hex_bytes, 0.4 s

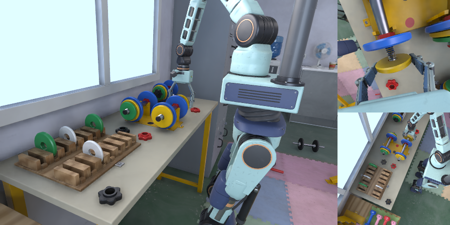R 82 311 1105, 0 100 -1, -92 1 40, 104. Base. Camera 377, 2 31 95, 100 -5 0

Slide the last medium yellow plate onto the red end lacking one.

9E280080E800800800579800800800
